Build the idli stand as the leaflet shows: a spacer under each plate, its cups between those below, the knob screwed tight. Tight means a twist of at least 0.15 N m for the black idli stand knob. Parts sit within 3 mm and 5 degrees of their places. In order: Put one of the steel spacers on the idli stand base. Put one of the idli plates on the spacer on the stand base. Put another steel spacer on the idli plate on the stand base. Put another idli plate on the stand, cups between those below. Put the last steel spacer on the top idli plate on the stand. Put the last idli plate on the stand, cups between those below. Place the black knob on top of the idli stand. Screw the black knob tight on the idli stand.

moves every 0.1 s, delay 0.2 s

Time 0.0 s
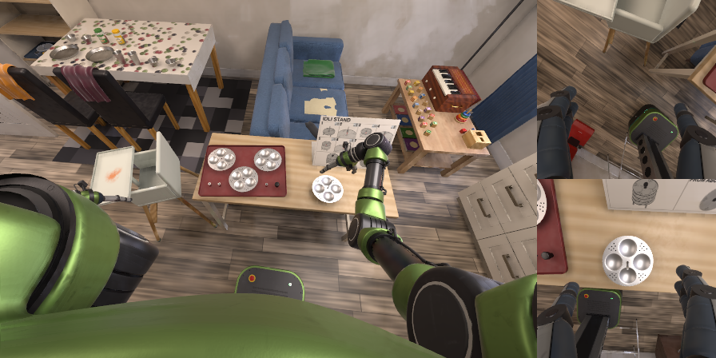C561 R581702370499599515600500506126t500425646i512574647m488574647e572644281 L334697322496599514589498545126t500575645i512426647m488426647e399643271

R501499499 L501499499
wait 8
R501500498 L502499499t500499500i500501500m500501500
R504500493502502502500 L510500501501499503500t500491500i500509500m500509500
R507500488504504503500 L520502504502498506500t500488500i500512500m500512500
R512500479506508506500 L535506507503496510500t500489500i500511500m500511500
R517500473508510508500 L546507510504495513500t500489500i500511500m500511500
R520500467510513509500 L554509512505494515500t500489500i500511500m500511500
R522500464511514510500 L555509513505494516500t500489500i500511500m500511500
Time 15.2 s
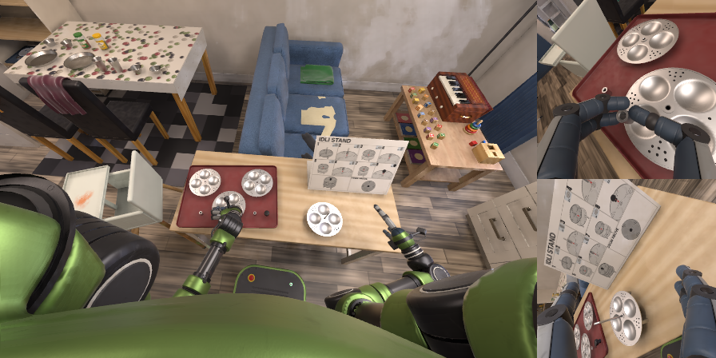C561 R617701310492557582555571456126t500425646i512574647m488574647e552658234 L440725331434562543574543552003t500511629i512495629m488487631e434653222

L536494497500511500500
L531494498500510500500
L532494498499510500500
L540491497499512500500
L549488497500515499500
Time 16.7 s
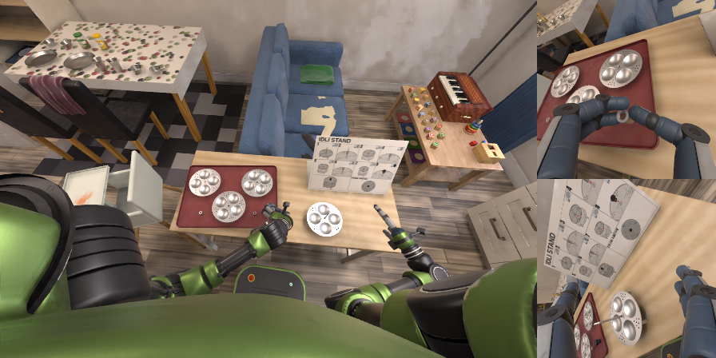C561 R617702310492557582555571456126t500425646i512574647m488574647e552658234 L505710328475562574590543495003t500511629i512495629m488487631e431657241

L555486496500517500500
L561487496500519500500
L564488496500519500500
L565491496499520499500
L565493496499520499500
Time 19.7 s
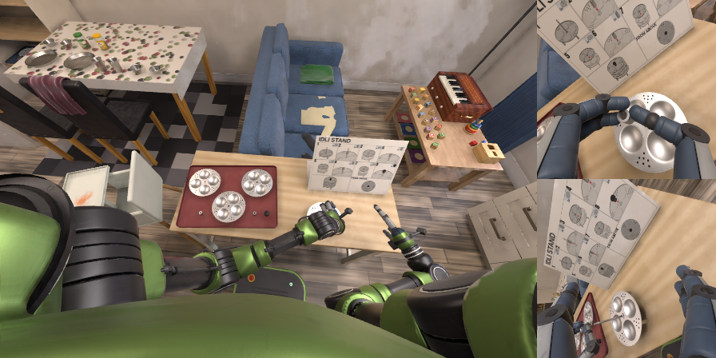C561 R617702310492557582555571456126t500425646i512574647m488574647e551658234 L568705325525562575568543441003t500512630i512495629m488487630e463656259

L499507500
L499509499
L499513499
L499519499
L499525499
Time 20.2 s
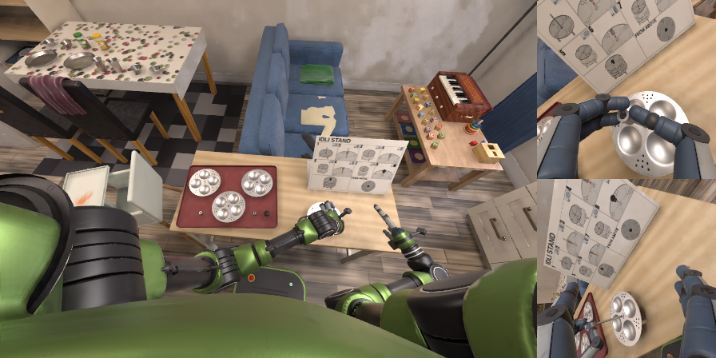C561 R617702310492557582555571456126t500425646i512574647m488574647e551658234 L568708326525562574568543441003t500512630i512495629m488487630e464656259

L498530499
L498533499
L498534499
L499531499
L499525499
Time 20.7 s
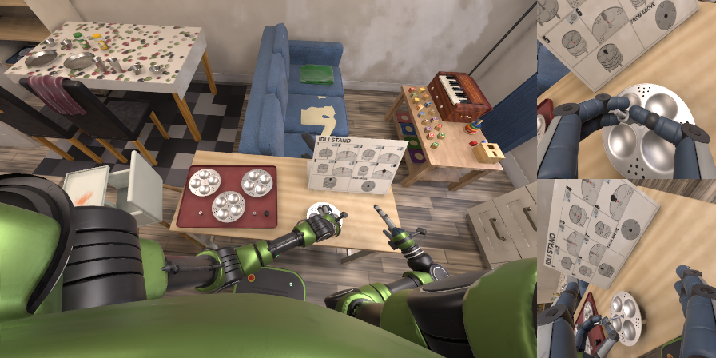C561 R617702310492557582555571456126t500425646i512574647m488574647e551658234 L568720326525562574568543441003t500512630i512495629m488487630e466656260

L499519499500501500500
L499513499
L499508499t500498499m500502499
L499504499t500501500m500501500
Lt500502500i500498500m500499500
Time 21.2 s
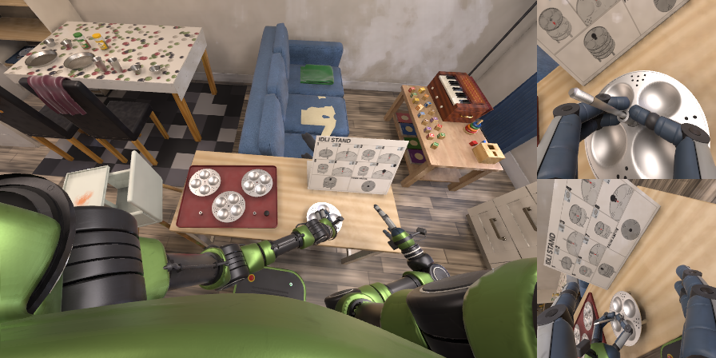C561 R617702310492557582555571456126t500425646i512574647m488574647e551658234 L568730326525562574568543441003t500512630i512495629m488487630e470655262

Lt500503500i500497500m500497500
Lt500504500i500495500m500496500
Lt500508500i500488501m500492500
Lt500509500i500485501m500490500
Lm500494500
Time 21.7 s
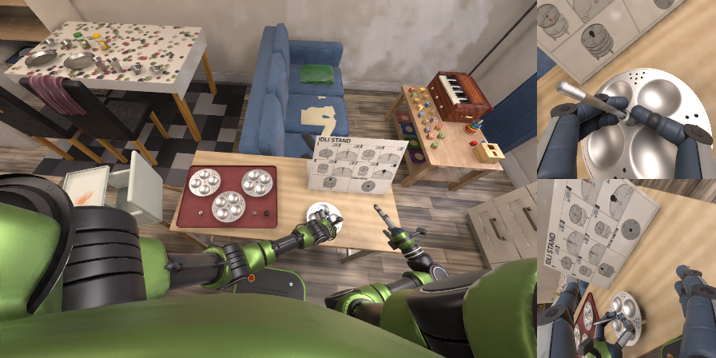C561 R617702310492557582555571456126t500425646i512574647m488574647e551658234 L569732326526562574568543440008t500514630i512493629m488485631e470654262

Lm500498500
hold
hold
hold
L496493494
L491487489t500495499i500504500m500504500
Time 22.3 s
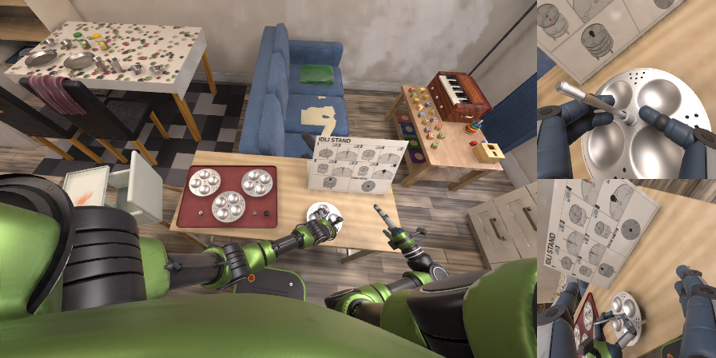C561 R617702310492557582555571456126t500425646i512574647m488574647e551658234 L568732325526562574568543440029t500524630i512478630m488477631e470654262

L482481484499498500500i500505500m500505500
L472479485497496500500t500499499i500501500m500501500
L458483492493493499500t500497498i500502499m500502499
L447490502489491499500t500499500i500501500m500501500
L440495510487489499500t500496499i500503499m500503499
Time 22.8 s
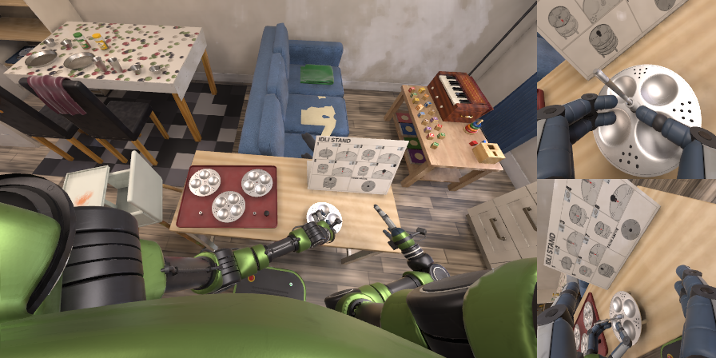C561 R617702310492557582555571456126t500425646i512574647m488574647e551658234 L563727321524564573569542441022t500520629i512481630m488481631e462657258

L438498512487488499500
L438500512487487499500t500501501i500499501m500500501
L440502511487488499500t500501501i500500501m500500501
L449502510489489499500
L458503508491491499500
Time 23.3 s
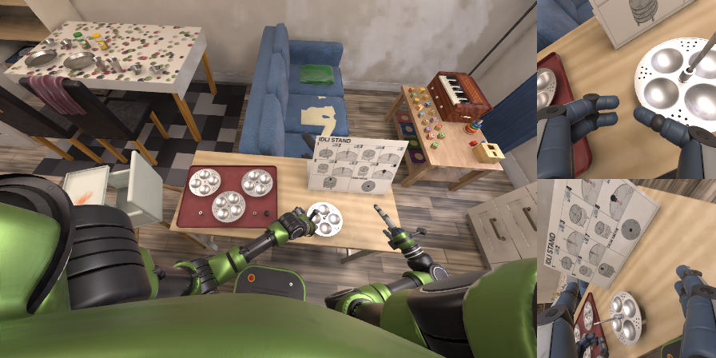C561 R617702310492557582555571456126t500425646i512574647m488574647e552658234 L541724323516575564577531445017t500517628i512483630m488483630e446658251

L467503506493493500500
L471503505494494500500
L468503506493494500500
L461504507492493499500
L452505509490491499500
